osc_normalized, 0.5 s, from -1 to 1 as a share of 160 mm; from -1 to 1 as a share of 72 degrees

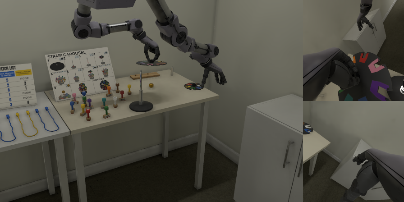R 604 17 991, 0 0 -100, 100 0 0, 96, tips 15 -12 123, 26 105 124, 5 106 125, -16 106 122, -40 102 103. L 410 343 1071, 0 0 -100, -87 49 0, 15, tips 15 -32 125, 22 -60 125, 5 -64 126, -12 -43 57, -28 -40 52. Base. Camera -496 -1236 1608, 46 79 -41, 87 -50 1

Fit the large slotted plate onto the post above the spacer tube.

[0.000, 0.000, 0.000, 0.000, 0.000, 0.000, -1.00, 0.000, 0.000, 0.000, 0.000, 0.000, 0.000, 0.000, 0.000, 0.000, 0.000, 0.000, 0.000, 0.000, 0.000, 0.000, -0.235, -0.140, 0.001, 0.035, -0.026, -0.046, 0.99, 0.000, 0.000, 0.000, 0.000, 0.000, 0.000, 0.000, 0.000, 0.000, 0.000, 0.000, 0.000, 0.000, 0.000, 0.000, -0.002, 0.000, 0.000]
